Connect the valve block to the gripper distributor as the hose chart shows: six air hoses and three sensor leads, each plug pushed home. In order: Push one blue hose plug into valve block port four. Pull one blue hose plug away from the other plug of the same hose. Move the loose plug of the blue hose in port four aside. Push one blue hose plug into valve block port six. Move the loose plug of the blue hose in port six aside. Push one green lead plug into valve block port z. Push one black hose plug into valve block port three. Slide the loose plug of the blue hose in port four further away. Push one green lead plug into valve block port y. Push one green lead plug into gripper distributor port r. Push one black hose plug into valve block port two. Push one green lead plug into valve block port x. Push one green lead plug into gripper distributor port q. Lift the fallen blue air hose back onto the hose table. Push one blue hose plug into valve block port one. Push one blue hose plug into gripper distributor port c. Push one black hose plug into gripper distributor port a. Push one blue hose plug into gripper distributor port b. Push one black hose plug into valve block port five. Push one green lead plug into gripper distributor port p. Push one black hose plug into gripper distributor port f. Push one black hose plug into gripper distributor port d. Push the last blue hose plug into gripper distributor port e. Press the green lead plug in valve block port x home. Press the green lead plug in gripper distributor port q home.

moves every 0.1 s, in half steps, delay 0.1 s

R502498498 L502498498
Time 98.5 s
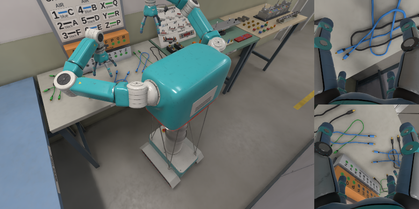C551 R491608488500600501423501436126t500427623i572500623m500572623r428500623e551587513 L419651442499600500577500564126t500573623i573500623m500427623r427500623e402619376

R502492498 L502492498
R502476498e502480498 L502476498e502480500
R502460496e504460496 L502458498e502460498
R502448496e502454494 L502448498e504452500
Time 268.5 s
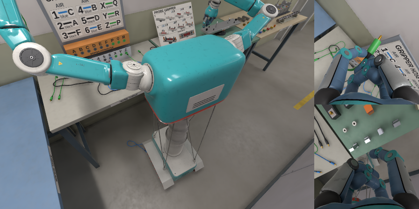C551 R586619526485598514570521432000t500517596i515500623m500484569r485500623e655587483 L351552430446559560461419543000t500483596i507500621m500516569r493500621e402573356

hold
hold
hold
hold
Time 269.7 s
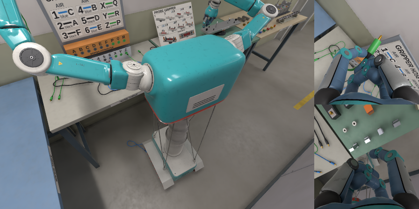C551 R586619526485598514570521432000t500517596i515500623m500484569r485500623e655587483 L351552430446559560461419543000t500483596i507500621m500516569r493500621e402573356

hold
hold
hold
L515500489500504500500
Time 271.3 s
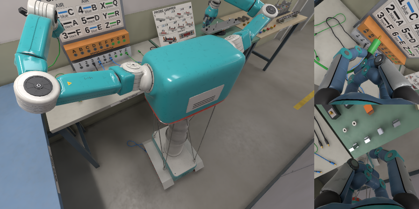C551 R586619526485598514570521432000t500517596i515500623m500484569r485500623e655587483 L386586424459563566466423553000t500483596i507500621m500516569r493500621e419575322

L562558551496502496500
L562558553496502496500
L562558553496500496500
L562556555496500496500
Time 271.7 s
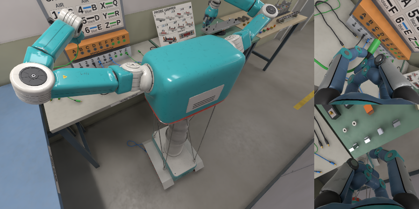C551 R586619526485598514570521432000t500517596i515500623m500484569r485500623e655587483 L401601437461567563465425556000t500483596i507500621m500516569r493500621e411575333

L562556555496500498500
L561556557496500498500
L557554562496500496500e460526609
L555554566496500496500e469528617
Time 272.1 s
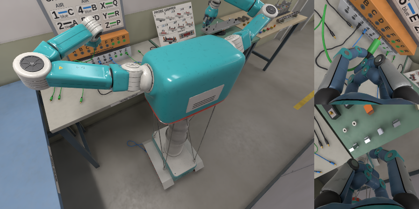C551 R586619526485598514570521432000t500517596i515500623m500484569r485500623e655587483 L414614450462570561463428559000t500483596i507500621m500516569r493500621e400580354

L553550568496500498500
L550552570496500498500
L548550573496500498500
L546550573496500498500
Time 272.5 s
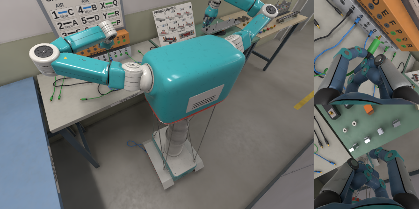C551 R586619526485598514570521432000t500517596i515500623m500484569r485500623e655587483 L423625464463572559462430561000t500483596i507500621m500516569r493500621e397586374

L546550573496500498500
L546550573496500498500e523532594
L546550573496500496500
L544552573496500496500
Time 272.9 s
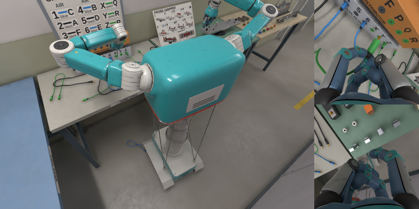C551 R586619526485598514570521432000t500517596i515500623m500484569r485500623e655587483 L434638483465575556460434563000t500483596i507500621m500516569r493500621e402596402

L539558569494500496500
L529568562494502496500
L518576553492502495500
L507582542489500493500
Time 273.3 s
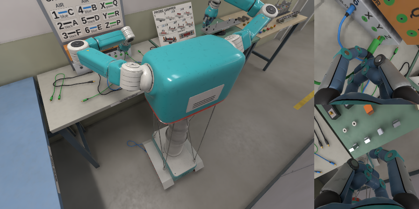C551 R586619526485598514570521432000t500517596i515500623m500484569r485500623e655587483 L441653497468579552458439568000t500483596i507500621m500516569r493500621e410606416

L498580532491500493500
L492572525494500494500
L490558523496500496500e517524517
L493538517e513514513
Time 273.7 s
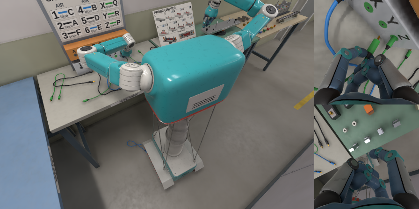C551 R586619526485598514570521432000t500517596i515500623m500484569r485500623e655587483 L439668503471584547455445571000t500483596i507500621m500516569r493500621e414613420

L495520510
L496508504
hold
hold
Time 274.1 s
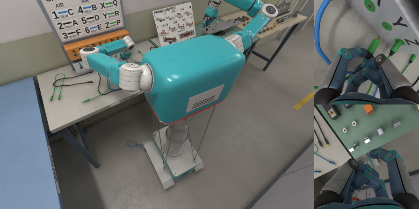C551 R586619526485598514570521432000t500517596i515500623m500484569r485500623e655587483 L438673506472584547455445571000t500483596i507500621m500516569r493500621e416615421

hold
hold
hold
hold
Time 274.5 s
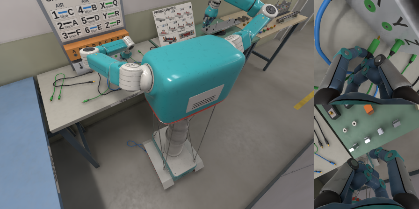C551 R586619526485598514570521432000t500517596i515500623m500484568r485500623e655587483 L438673506472584547455445571000t500483596i507500621m500516569r493500621e416615421

L502496498
hold
hold
hold
